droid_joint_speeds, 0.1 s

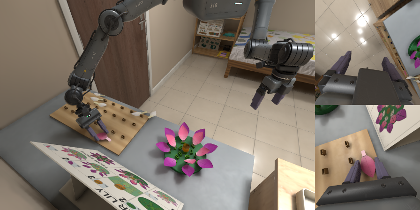R joints 34 71 -110 38 29 51 -97, 344 -699 829, 49 37 -79, 59 -80 0, 42. L joints 24 -13 -26 88 0 -115 29, 500 -4 991, 0 0 -100, 0 -100 0, 94. Torso joints 519. Base. Camera 847 -549 1421, -72 18 -67, 26 97 -2

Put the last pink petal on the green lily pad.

[0.90, 0.45, -0.77, 0.70, -0.25, -0.15, -0.19, 0.58, 0.01, -0.01, -0.01, -0.01, 0.00, 0.01, 0.01, 0.00, -0.001, 0.000, 0.000, 0.00]
